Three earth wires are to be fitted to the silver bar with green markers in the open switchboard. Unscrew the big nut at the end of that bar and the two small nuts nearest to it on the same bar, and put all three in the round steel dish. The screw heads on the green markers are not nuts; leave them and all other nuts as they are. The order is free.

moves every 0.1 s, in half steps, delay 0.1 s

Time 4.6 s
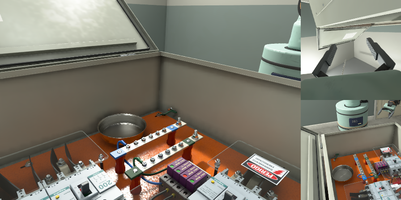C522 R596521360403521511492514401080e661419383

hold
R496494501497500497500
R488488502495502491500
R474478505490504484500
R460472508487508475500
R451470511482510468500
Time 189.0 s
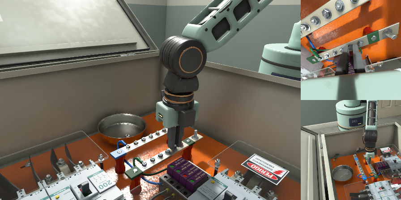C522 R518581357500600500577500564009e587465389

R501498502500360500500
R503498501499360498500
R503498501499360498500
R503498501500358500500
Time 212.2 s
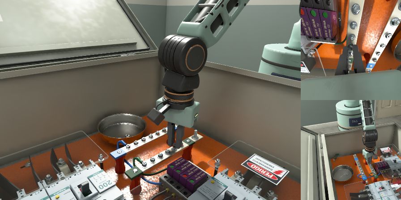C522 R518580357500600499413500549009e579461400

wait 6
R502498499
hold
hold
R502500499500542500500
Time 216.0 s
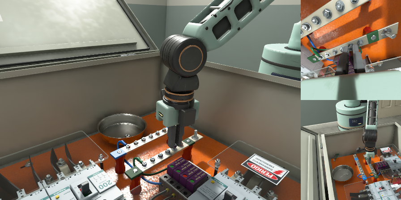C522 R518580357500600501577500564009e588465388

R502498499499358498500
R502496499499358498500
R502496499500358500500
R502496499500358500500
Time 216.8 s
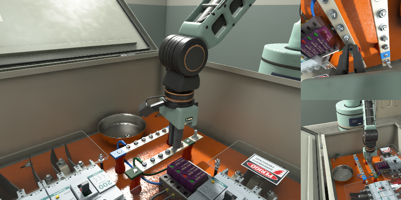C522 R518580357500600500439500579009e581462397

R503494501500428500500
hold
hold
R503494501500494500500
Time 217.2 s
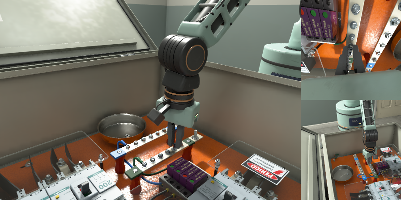C522 R518580357500600500413500549009e579461399

hold
hold
hold
R501498502
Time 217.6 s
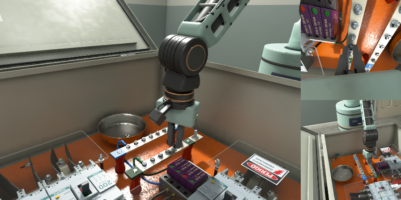C522 R518580357500600500412500548009e579461400

hold
hold
hold
R500498500500500500500
hold
hold
hold
R500498500500500500506
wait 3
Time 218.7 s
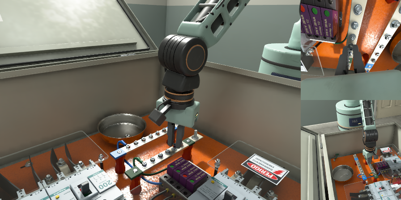C522 R518580357500600500412500548016e579461400

R500498500500510500500
R503496501500548500500
R503496501500590500500
R503496501500622500500
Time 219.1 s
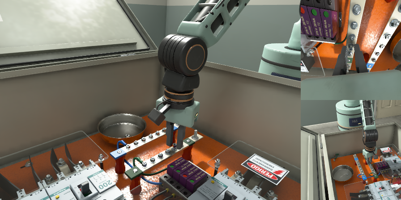C522 R518580357500600500418500558015e580461398

R501498502500636500500
R500500500500640500500
R500500500500640500500
R500498500500642500500
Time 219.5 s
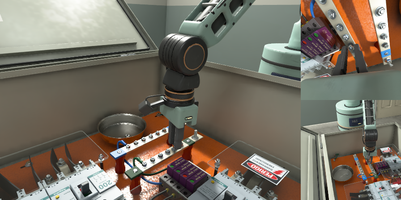C522 R518580357500600500476500597015e584462393

R500498500500642500500
R500500500501642502500
R502500499501642502500
R500500500500642500500
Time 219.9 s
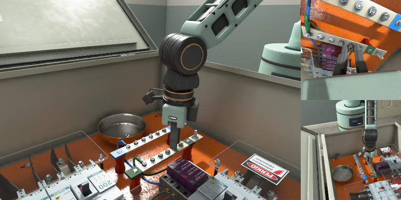C522 R518580357500600500551500586015e588464389

R500500500500642500500
R500500500500642500500
R500500500500640500500
R502500499500640500500
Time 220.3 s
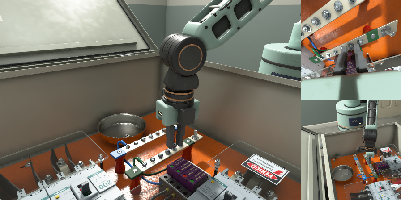C522 R518580357500600500596500527015e591467385

R498500501500634500500
R500500500500604500500
R500500500500568500492
hold
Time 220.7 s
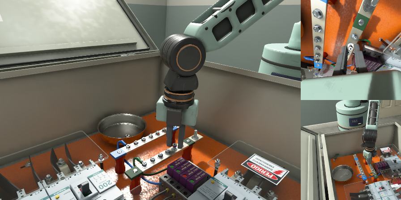C522 R518580357501600500592500461015e593469382

R500498500500502500500
R500500500500454500500e499498503
R500498500500412500500
R500498500500378500500
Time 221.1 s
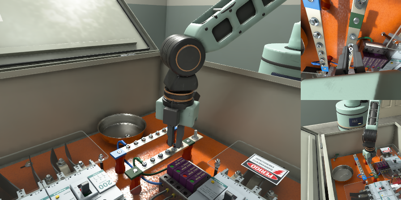C522 R518580357501600500591500458010e593469382

R500498500500366500497
R500498500500360500500
R500498500500360500500
R500498500500358500500
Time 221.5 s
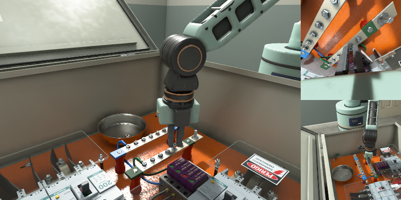C522 R518580357500600501594500533009e590466385

R500498500498358501500
R500498500500358500500
R500498500500360500500
R500498500500360500500
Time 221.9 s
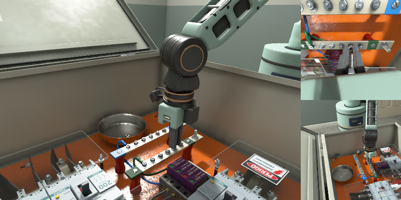C522 R518580357499600500545500589009e586463390

R500496500499360498500
R500496500499358498500
R500496500500358500500
R500494500500358500500
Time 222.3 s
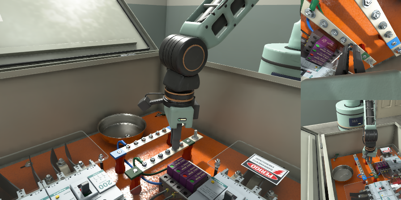C522 R518580357500600500471500596009e582462395

R500494500500368500500
R500494500500398500500
R500494500500432500500
hold
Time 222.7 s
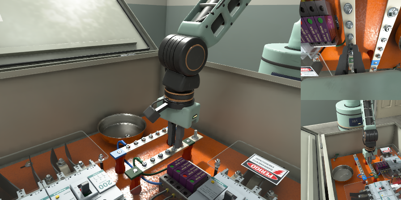C522 R518580357500600500421500561009e579461399

hold
hold
hold
R500498500
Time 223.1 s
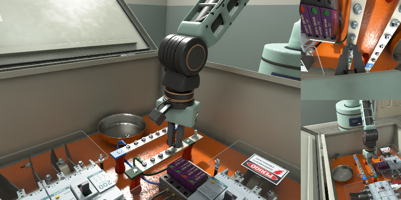C522 R518580357500600500413500549009e579461400

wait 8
R500498500500500500506
hold
hold
hold
hold
hold
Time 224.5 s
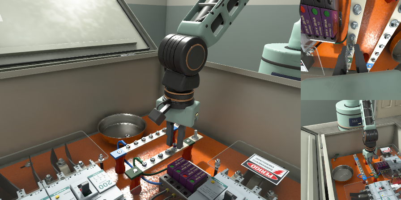C522 R518580357500600500413500549015e579461400

R503500501500512500500
R502498499500550500500
R502496499498590501500
R500496500500622500500
R500496500500636500500
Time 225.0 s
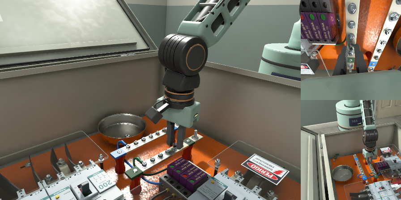C522 R518580357500600500429500571015e581461398

R500498500500640500500
R500500500500642500500
R500500500500642500500
R501500502500642500500
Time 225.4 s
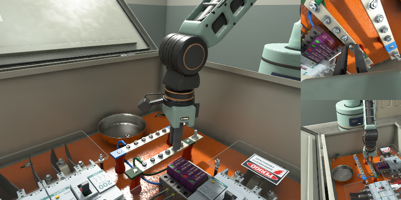C522 R518580357500600500497500600015e584462393

R500500500500642500500
R500500500500642500500
R501500502500642500500
R500500500500640500500
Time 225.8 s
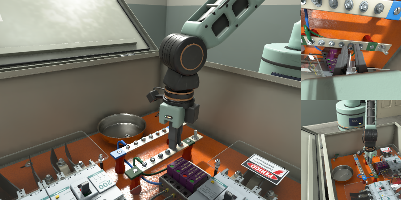C522 R518580357500600500568500574015e588464388

R500500500501640502500
R500500500502642499500
R502500499502642499500
R500500500500632500500
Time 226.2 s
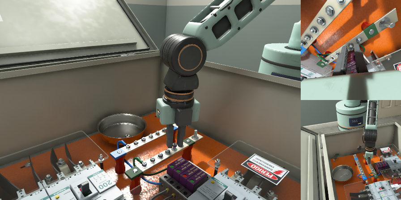C522 R518580357500600500600500506015e591467384

R500500500500600500500
R500500500500564500492
R501500502500530500500
R500498500500496500500
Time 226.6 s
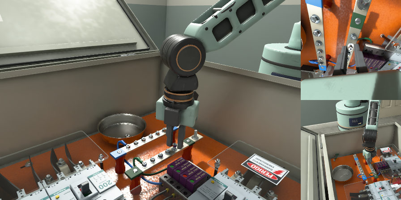C522 R518580357501600500589500455015e593469382

R502498499500450500500
R500498500500408500500
R500498500500378500500e486486515
R500498500500364500497
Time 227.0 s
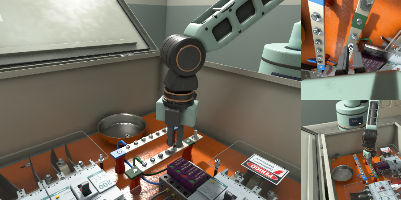C522 R518580357500600500598500480010e592468384

R500498500500360500497
R500498500500358500500
R500498500498358501500
R500498500500358500500
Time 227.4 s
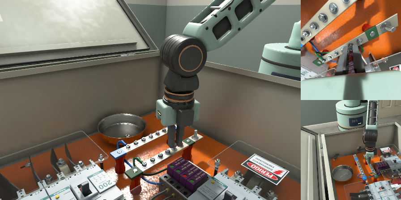C522 R518580357500600501585500552009e589465387

R500498500499360498500
R500498500500360500500
R500498500499360498500
R500496500500358500500
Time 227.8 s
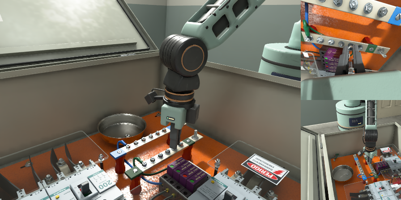C522 R518580357500600501526500597009e585463392

R500496500500358500500
R500496500500358500500
R500494500499360498500
R500494500499370498500
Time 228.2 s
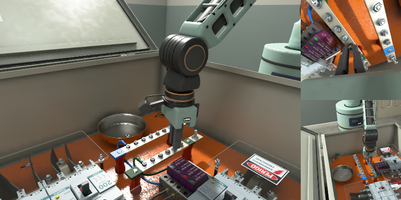C522 R518580357499600500452499587009e581461397

R500496500500400500500
R500498500498436501500
R502498499500468500500
hold
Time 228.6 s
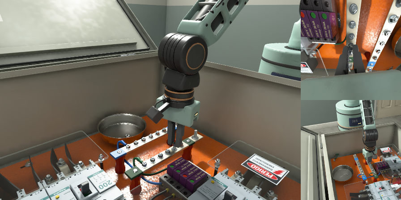C522 R518579357500600500414500551009e578461400

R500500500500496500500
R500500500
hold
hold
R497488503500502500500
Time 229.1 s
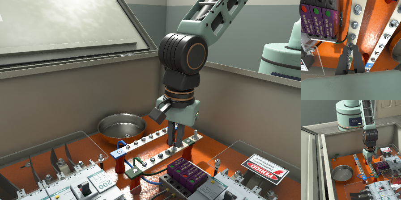C522 R518580357500600500412500548009e578461401

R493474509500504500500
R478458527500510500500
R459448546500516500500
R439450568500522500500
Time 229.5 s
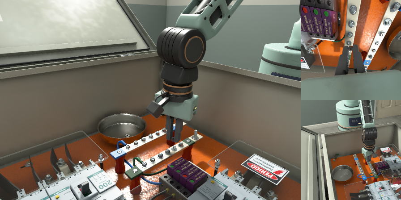C522 R515575360500600500414500552010e578457403

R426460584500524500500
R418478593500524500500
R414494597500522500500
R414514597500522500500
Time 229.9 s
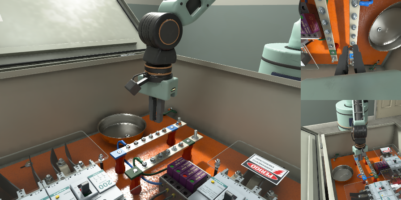C522 R503570373500600500422500562010e573457410

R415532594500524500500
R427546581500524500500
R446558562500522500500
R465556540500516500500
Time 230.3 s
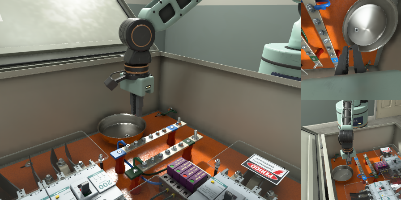C522 R491576387500600500430500572010e566468418

R482548521501512502500
R491532510
hold
R501506502500502500500
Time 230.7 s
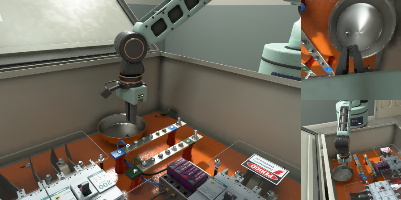C522 R489582389500600500434500575009e565474419

hold
hold
R500500500
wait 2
R500508500
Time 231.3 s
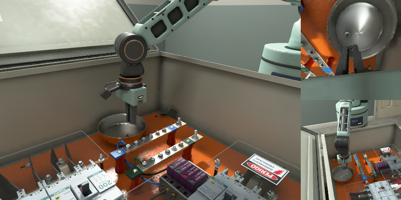C522 R489583389500600500434500575009e565475419

R500516500
R500530500
R500540500
R501542502
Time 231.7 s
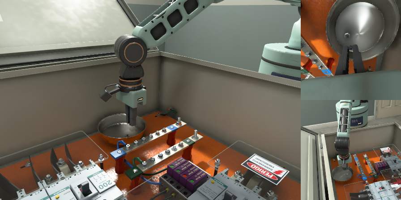C522 R489585389500600500434500575009e565478419

R501538502
R500530500
R500520500
hold
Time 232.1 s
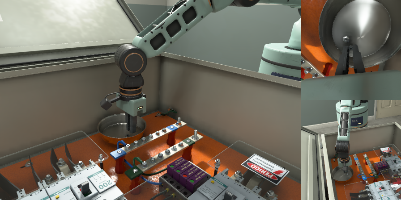C522 R489591390500600500434500575009e564483419

R500506500500500500506
R500500500
R500498500
hold
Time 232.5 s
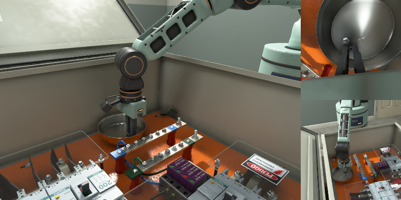C522 R489593390500600500434500575015e564484419

hold
hold
hold
R502484499
R503466497500502500500
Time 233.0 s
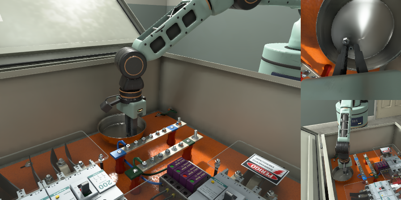C522 R489592390500600500434500575015e564484419

R512440492500512500500
R522422484500528500500
R534416471500548500500
R547418460500564500500e540406456
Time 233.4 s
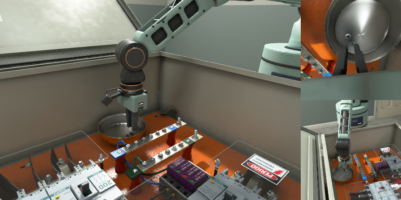C522 R490584388500600500441500580015e566472417

R559430451500574500500e549412446
R567440444500578500500
R574454440500580500500
R579466436500580500500
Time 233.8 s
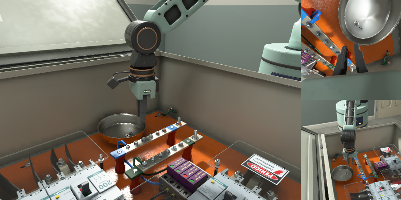C522 R499573380500600500476500597015e574459408

R581480435500582500500
R579492436500582500500
R573504438500582500500
R569514443500580500500
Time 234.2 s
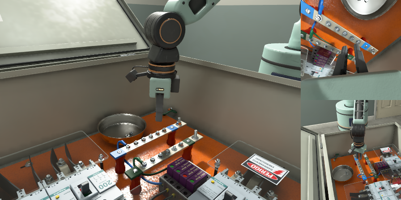C522 R512570370499600500520500598015e583453398

R557520452500574500500
R545522465500568500500
R530524477500556500500
R520524484499546498500
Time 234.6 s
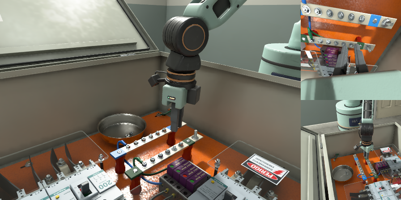C522 R520573363499600500556500583015e589454391

R512522492500530500500
R506520494
hold
hold
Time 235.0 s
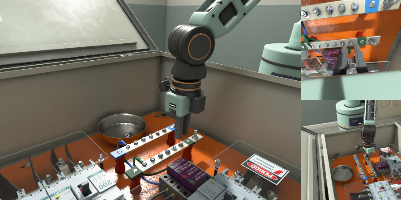C522 R522576361500600500569500572015e590456389

hold
hold
R501504502500502500500
R501510502499506498500
R501516502
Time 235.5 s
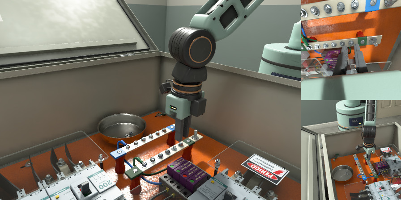C522 R523577361499600500570500572015e590457389

R500520500500506500500
R502520499
R501518497
R500514500500500500500
